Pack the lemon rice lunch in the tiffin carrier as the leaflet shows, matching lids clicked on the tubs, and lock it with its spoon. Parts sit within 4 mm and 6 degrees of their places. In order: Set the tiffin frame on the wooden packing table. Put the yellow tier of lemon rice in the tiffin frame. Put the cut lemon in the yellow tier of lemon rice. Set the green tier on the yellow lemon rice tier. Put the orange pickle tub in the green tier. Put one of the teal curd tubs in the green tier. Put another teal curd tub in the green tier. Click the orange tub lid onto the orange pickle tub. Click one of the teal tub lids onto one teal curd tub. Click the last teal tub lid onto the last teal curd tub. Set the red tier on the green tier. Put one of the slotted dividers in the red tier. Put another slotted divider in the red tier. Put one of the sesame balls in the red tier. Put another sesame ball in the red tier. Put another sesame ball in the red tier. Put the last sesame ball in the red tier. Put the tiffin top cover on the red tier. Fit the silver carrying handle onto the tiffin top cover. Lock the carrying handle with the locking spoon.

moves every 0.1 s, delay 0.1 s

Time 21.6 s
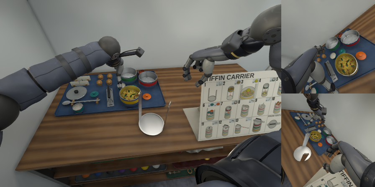C544 R550566335493600498449498586026t515526624i524567625m506567625r490540566l479539559e623568294 L479594372500600500509500400096t515531612i521376612m504376614r487375609l470380588e423550288 E474544

R552492491505517505500e496538479 L521538511501506500500
R552492491506517504500e501526472 L515533508500505500500
R552491490506516504500e504517467 L508524505
R552491490506516503500e505512464 L504516502
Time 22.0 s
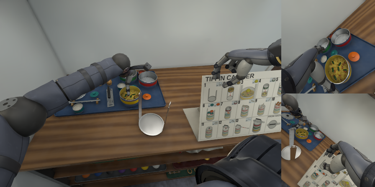C544 R572563331485598509472487595026t515526624i524567625m506567625r490540566l479539559e621586284 L487609376500600499500499400096t515531612i521376612m504376614r487375609l470380588e433559290 E474544

R551491491507516503500e505508462 L501508500501500499500
R549491492507516503500e505505460
R547491492507516502500e504501458
R543491492506515501500e504498458
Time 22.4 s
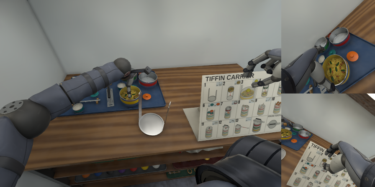C544 R594559328483596523496476597026t515526624i524567625m506567625r490540566l479539559e623591268 L488612376500600500500500400096t515531612i521376612m504376614r487375609l470380588e434561291 E474544

R535493493505512501500e501498469
R525495495504508501500e499502484
R512498498502504500500
hold
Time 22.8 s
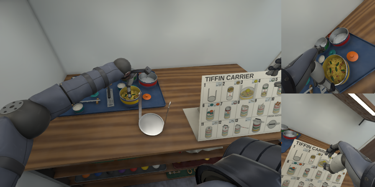C544 R607557326485594532512469595026t515526624i524567625m506567625r490540566l479539559e624591256 L488612376501600500500500400096t515531612i521376612m504376614r487375609l470380588e434561291 E474544

hold
hold
hold
L500508500
L500518500
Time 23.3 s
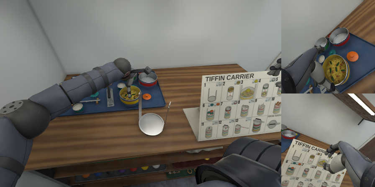C544 R607557326486594532512470595026t515526624i524567625m506567625r490540566l479539559e624591255 L488612376501600500500500400096t515531612i521376612m504376614r487375609l470380588e434561291 E474544

L500523500
L499523500
L500520500
L500514499
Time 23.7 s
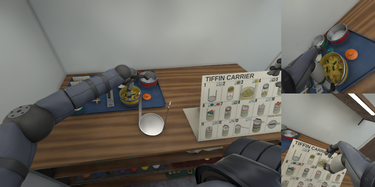C544 R607557326486594532512470595026t515526624i524567625m506567625r490540566l479539559e624591255 L487622376500600500500500400096t515531612i521376612m504376614r487375609l470380588e435567290 E474544

L500507500
hold
hold
L500500499
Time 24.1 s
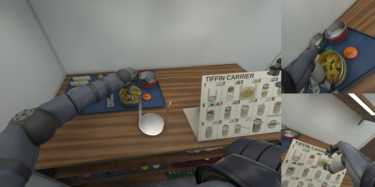C544 R607557326486594532512470595026t515526624i524567625m506567625r490540566l479539559e624591255 L488625377501600500500500400096t515531612i521376612m504376614r487375609l470380588e435569290 E474544

hold
Lt500496503i500505504m500504504r500504503
Lt500495503m500505504r500505504l501500501
Li500506504m500506504
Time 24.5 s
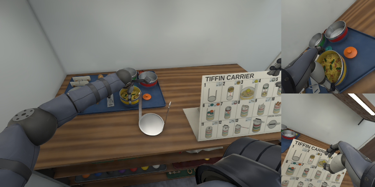C544 R607557326486594532512470595026t515526624i524567625m506567625r490540566l479539559e624591255 L488625376501600500500500400096t515529613i521378614m504377615r487377611l470380588e435569290 E474544

Lt500498501i500506504m500506504r500504503l501501502
Lt500503498i500505504m500506504r500505503l501504504
Li500499500r500505503l501505505
Li500499499m500506503r500504503l500505505
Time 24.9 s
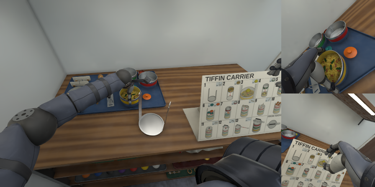C544 R607557326486594532512470595026t515526624i524567625m506567625r490540566l479539559e624591255 L488625376501600500500500400096t515529613i521383618m504385621r488384616l472384593e435569290 E474544

Lm500506503r500504503l500505504
Lt500499500i500504502m500501500r500506504l500507505
Lt500495503i500506504m500501500l500507505
Lt500490506i500509504m500502500
